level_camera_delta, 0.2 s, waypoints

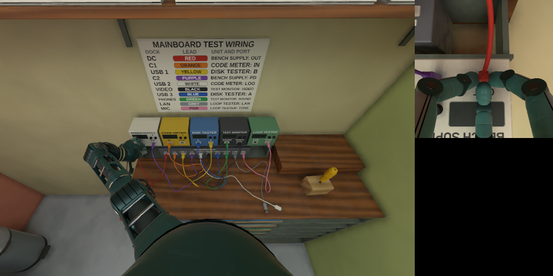R -341 651 505, -1 58 81, -87 -41 28, 4, tips 0 -15 152, 13 7 152, -1 1 147. Base. Head 0 50. Camera 814, 0 77 64, 100 0 0

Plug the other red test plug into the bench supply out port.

R500501493500500500509t500496500i503502500m496502501 B500500500 E499496
